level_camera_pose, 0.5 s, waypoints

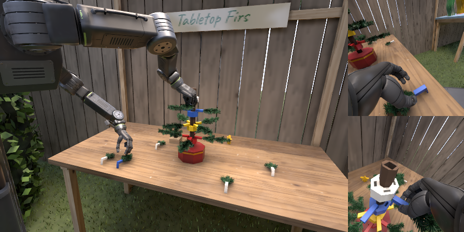R 81 218 920, 11 96 27, 95 -1 -32, 7, tips 13 29 105, 20 49 105, 5 49 105, -9 36 47, -18 35 43. L -273 471 913, -18 86 -47, -94 0 35, 37, tips 13 -14 105, 20 -64 105, 5 -64 105, -8 -34 56, -18 -33 50. Base. Camera 541, 0 29 96, 100 0 0
R520555480511596527595499468007t500500500i500500500m500500500r500500500l500500500 L432618478482586453406500535037t500500500i500500500m500500500r500500500l500500500 B500500500

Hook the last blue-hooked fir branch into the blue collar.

R521560483511595528595498469000t500514495i499494497m500493497r500499500 L431628473483586453406500535023t500493500i500508500m500509500r500499500
